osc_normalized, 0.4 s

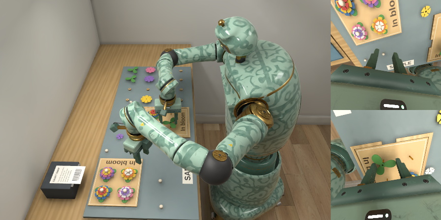R 444 68 62, -1 1 -100, 100 6 -1, 54. L 532 319 139, -3 -1 -100, -48 -88 3, 39. Base. Camera 407 907 924, 4 -73 -68, -100 -4 -2

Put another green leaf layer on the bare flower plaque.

[-0.004, 0.004, -0.047, 0.000, 0.000, 0.000, 0.08, 0.000, 0.000, 0.000, 0.000, 0.000, 0.000, 0.30, 0.000, 0.000, 0.000]
